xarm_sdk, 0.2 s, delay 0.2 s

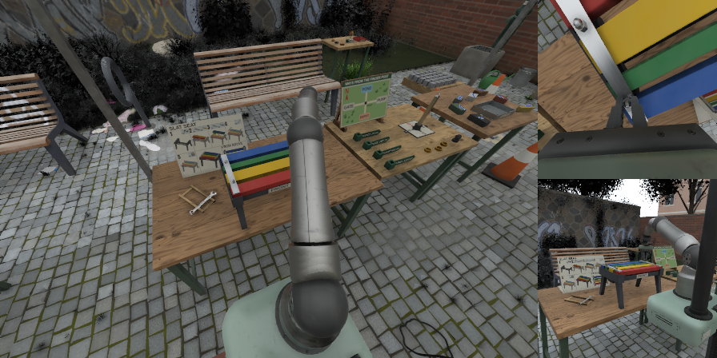R 668 -320 272, 0 0 -100, 41 91 0, 12. Camera 5 120 862, 62 -25 -75, -37 -93 0
arm.set_servo_cartesian([668.0, -320.4, 271.6, -179.9, -0.1, 155.6])
arm.set_gripper_position(94)

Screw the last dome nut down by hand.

arm.set_servo_cartesian([668.4, -320.0, 271.6, -180.0, -0.1, 157.8])
arm.set_gripper_position(210)
